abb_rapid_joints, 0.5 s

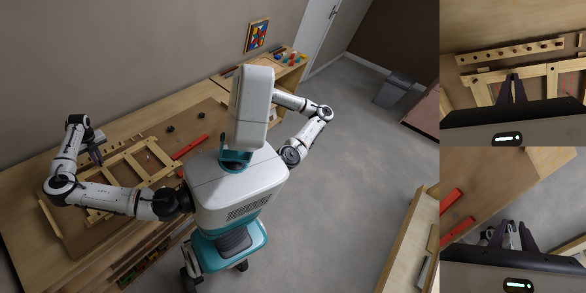R joints 108 70 -90 122 -76 101 -101, 359 -300 156, 0 0 -100, -43 -90 0, 35. L joints 101 62 -103 80 96 -88 34, 502 441 76, 0 0 -100, 30 -95 0, 9. Torso joints 370. Base. Camera -275 293 984, 54 -36 -76, -45 -89 11
T_ROB_R: MoveAbsJ [107.6,70.0,-89.5,122.3,-75.7,101.0,-101.0], vmax, fine, tool0;
T_ROB_R: g_MoveTo 35.4;
T_ROB_L: MoveAbsJ [101.2,62.5,-102.6,79.6,95.5,-88.3,34.2], vmax, fine, tool0;
T_ROB_L: g_MoveTo 8.6;
Set_torso [369.9];
Set_base [0.0,0.0,0.0];

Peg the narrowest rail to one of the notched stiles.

T_ROB_L: MoveAbsJ [99.8,62.6,-102.7,79.8,95.1,-86.8,34.3], vmax, fine, tool0;
T_ROB_L: g_MoveTo 0.0;
